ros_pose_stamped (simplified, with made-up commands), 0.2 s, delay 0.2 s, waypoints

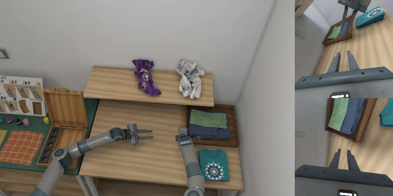R 907 -350 121, 68 19 -71, -68 -20 -71, 26. L 848 -163 121, 53 -70 -49, -85 -38 -37, 29. Base. Camera -81 -423 1637, 62 19 -76, 27 -96 -1
right_pose: {position: {x: 0.9073, y: -0.3501, z: 0.1206}, orientation: {x: -0.738, y: 0.555, z: -0.233, w: 0.305}}
right_gripper: {position: 0.0265}
left_pose: {position: {x: 0.8484, y: -0.1629, z: 0.1209}, orientation: {x: 0.669, y: -0.546, z: 0.491, w: 0.120}}
left_gripper: {position: 0.0290}
base: {forward: 0.0000, left: 0.0000, turn_left: 0.000}

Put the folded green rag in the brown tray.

right_pose: {position: {x: 0.9073, y: -0.3501, z: 0.1186}, orientation: {x: -0.738, y: 0.557, z: -0.228, w: 0.306}}
left_pose: {position: {x: 0.8484, y: -0.1629, z: 0.1189}, orientation: {x: 0.668, y: -0.546, z: 0.492, w: 0.120}}
base: {forward: 0.0012, left: -0.0005, turn_left: 0.000}
